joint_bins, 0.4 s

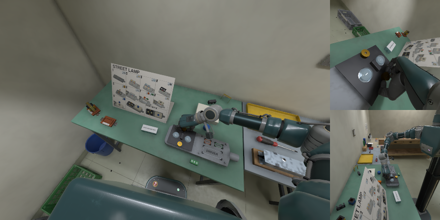R joints 73 47 -105 105 99 -36 -52, 424 -42 894, 5 2 -100, -10 99 2, 15, tips 17 27 107, 18 68 109, 7 45 69, -10 42 62, -21 41 56. Torso joints 800. Base. Camera 124 11 1510, 56 12 -82, 20 -98 0

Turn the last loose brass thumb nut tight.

128 128 128 128 128 128 128 12 122 135 128 133 120 127 128 128 128 128 128 128 128 128 128 128 128 128 128
